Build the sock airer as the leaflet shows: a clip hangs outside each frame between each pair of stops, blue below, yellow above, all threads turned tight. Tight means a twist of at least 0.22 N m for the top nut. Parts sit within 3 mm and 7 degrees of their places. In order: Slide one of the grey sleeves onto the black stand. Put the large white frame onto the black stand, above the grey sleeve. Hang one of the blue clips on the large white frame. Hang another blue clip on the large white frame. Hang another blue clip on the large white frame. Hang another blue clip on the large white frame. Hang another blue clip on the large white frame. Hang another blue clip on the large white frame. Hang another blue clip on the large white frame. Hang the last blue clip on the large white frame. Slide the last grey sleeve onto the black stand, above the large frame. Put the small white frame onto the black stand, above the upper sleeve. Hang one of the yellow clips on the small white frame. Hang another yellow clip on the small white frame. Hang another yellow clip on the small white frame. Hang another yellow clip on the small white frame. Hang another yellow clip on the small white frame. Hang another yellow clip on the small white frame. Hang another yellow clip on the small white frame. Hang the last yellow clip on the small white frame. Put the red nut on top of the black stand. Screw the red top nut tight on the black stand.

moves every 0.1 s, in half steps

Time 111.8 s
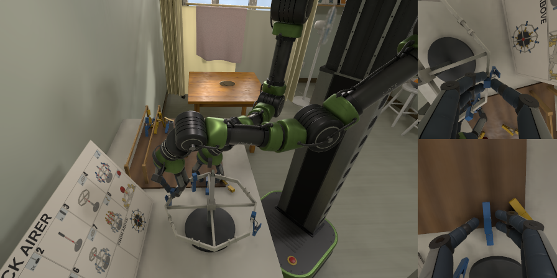C535 R504657405496600501600504501027t500477645i512522647m488522647e571612477 L478631368503600498407503536006t500513644i512490646m488489646e577581382

Lt500500501i500501500m500501500
Rt500505500i500494500m500495500 Lt500502500i500498500m500498500
Rt500505500i500494500m500494500 Lt500502500i500497500m500497500
Rt500505500i500494500m500495500 Lt500503499i500496500m500496500
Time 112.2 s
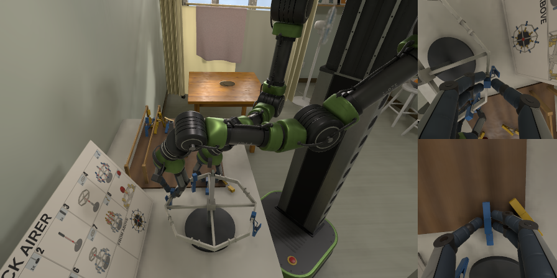C535 R504657405496600501600504501014t500484645i512514647m488515647e571612477 L477631368503600498407503536011t500515645i512488646m488487646e577581382

Rt500505500i500494500m500494500 Lt500508500i500489500m500491500
Rt500505500i500494500m500494500
Rt500499500i500499499m500494500 Li500493500
Rt500502499i500497498m500498499
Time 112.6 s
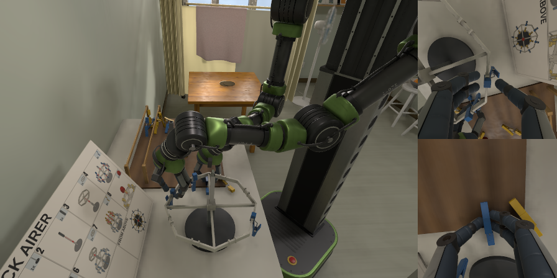C535 R504657405496600501600504501008t500486646i512511648m488511647e571612477 L477631368503600498407503536026t500522645i512479646m488479646e577581382

Rt500506498i500495498m500497498
Rt500510496i500493497m500497497
Ri500492497m500496498
R503494501m500495498 L502492499
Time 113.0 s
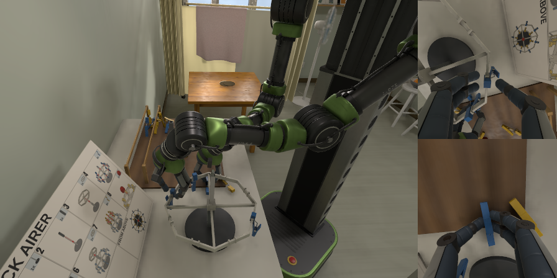C535 R504657405496600501600504501005t500488645i512511647m488510646e571612477 L477631368503600498407503536027t500523645i512478647m488479646e577581382

R503486501i500491497 L502480499
R503472501 L509458505505504502500
R503458501 L519434513512510503500
R506452504 L536420526525520506500
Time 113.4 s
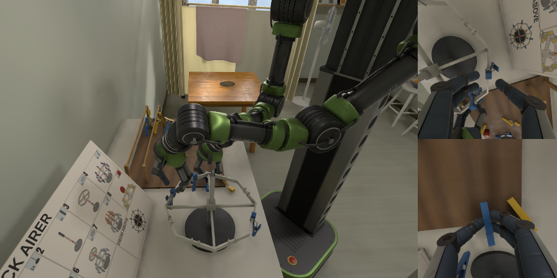C535 R504653405496600501600504501005t500488645i512511647m488510646e571612476 L478625369502600501408501538027t500523645i512478647m488479646e577581381

R509456511 L555416539539532509500
R513458514 L570424549550542513500
R512456512 L577434553555546519500
R515450515498500496500 L577452555555548526500
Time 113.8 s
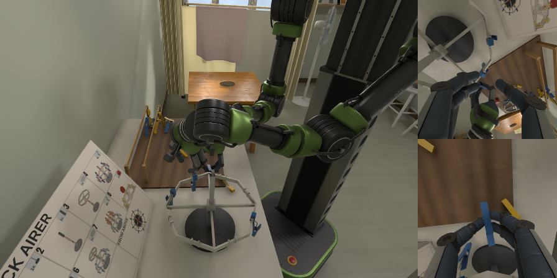C535 R506644407496600501600504501005t500488645i512511647m488510646e571612477 L490610378496595529421479557027t500523645i512478647m488479646e583586378

R523446527493496490500 L576468556553546531500
R535444544482492480500 L575484554551544536500
R544442559471484469500 L572498553551542541500
R540440559458478464500 L565506547544536539500
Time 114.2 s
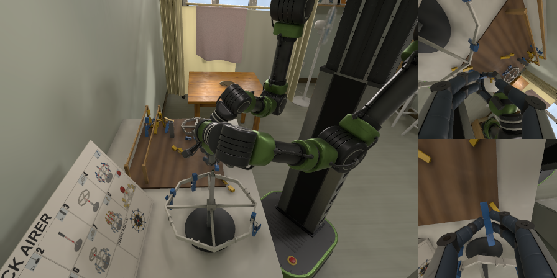C535 R512635415509599489599492507005t500488645i512511647m488510646e574612482 L502607388488581558445446564027t500523645i512478647m488478646e594594376

R520438546450474466500 L550512539535528535500
R488440516444472473500 L533510525523518522500
R455444487441474481500 L516508512514510511500
R436450470447478489500
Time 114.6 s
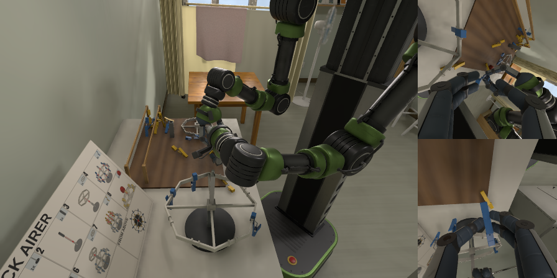C535 R509624416528588461595482527005t500488645i512511647m488510646e577612483 L507609392484570569460431561027t500523645i512478647m488478646e600598377

R436460465456484496500
R455474474472490497500
hold
R496494495494498501500
